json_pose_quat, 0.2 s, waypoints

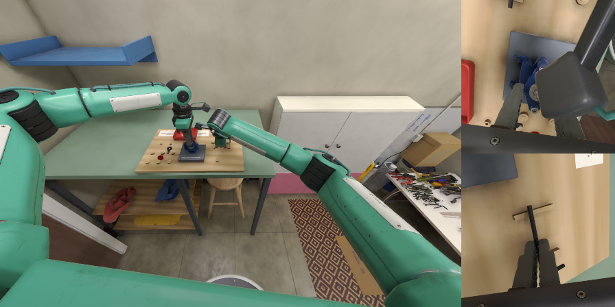R 710 118 48, 48 7 -88, 87 10 48, 4. L 644 249 108, 0 0 -100, -99 -13 0, 35. Camera 138 11 536, 71 8 -70, 11 -99 0
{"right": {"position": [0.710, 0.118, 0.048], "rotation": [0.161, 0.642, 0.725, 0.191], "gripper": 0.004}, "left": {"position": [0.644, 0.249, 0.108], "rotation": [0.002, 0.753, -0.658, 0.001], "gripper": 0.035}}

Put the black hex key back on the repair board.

{"right": {"position": [0.712, 0.121, 0.035], "rotation": [0.164, 0.641, 0.724, 0.193], "gripper": 0.000}, "left": {"position": [0.648, 0.268, 0.127], "rotation": [0.002, 0.813, -0.583, 0.001]}}
